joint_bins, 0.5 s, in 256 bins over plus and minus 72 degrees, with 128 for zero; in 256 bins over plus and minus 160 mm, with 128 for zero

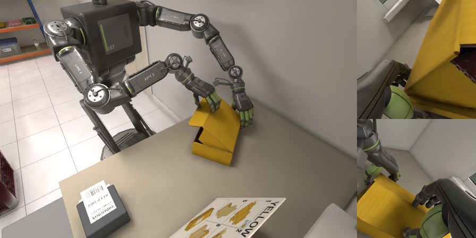R joints 62 13 -65 91 22 -75 52, 585 31 970, 23 5 -97, 94 24 23, 47, tips 15 12 124, 20 66 123, 4 82 126, -13 82 121, -28 85 109. L joints 88 20 -134 46 -6 20 117, 688 157 851, 13 -11 -99, -78 61 -17, 67, tips 15 -6 124, 18 -90 125, 4 -88 125, -13 -88 122, -27 -90 109. Torso joints 440. Base. Camera 872 -531 1460, -46 58 -67, 79 62 0

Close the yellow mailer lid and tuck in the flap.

125 130 126 131 118 133 132 184 128 128 128 129 139 125 128 128 128 128 128 128 128 128 128 128 128 128 127 128 128 128 171 128 128 128 129 130 128 128 128 128 128 128 128 128 128 128 128 128 128 128
